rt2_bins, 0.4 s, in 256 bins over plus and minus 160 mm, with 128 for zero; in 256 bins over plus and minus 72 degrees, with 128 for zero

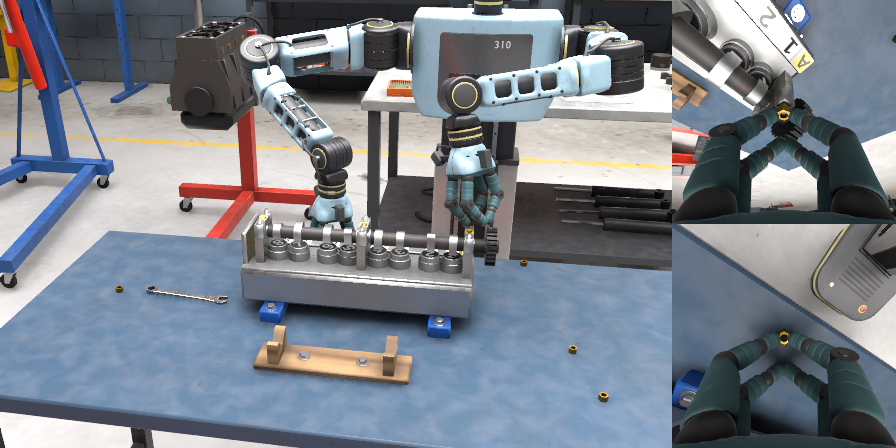R 345 -298 814, 0 0 -100, -55 84 0, 7, tips 19 -11 130, 19 12 130, -19 5 128, -19 -6 128. L 518 4 990, 20 21 -96, -73 69 0, 8, tips 19 12 130, 19 -12 130, -19 -5 129, -19 7 129. Base. Camera 1728 -15 1516, -89 -18 -41, -19 98 -1

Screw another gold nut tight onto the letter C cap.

0 128 128 148 128 128 128 255 128 128 128 128 128 128 128 128 128 128 128 128 121 131 130 128 128 192 221 128 138 130 128 114 132 128 118 131 128 137 131 128 128 128
